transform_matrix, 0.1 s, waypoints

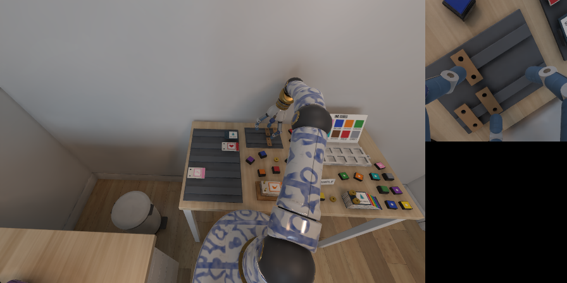R 645 -108 61, -9 25 -96, 88 48 4, 80, tips 0 -49 147, 42 24 147, -41 24 147. Base. Camera 16 153 743, 62 1 -78, 2 -100 0
matrix: -0.470 0.878 -0.091 0.645 0.844 0.477 0.247 -0.108 0.260 0.039 -0.965 0.061; gripper: 0.080; thumb: 0.000 -0.049 0.147; index: 0.042 0.024 0.147; middle: -0.041 0.024 0.147
base: 0.000 0.000 0.000

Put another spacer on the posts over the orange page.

matrix: -0.461 0.879 -0.123 0.631 0.843 0.477 0.250 -0.107 0.279 0.012 -0.960 0.049; index: 0.041 0.024 0.147
base: 0.000 0.000 0.001
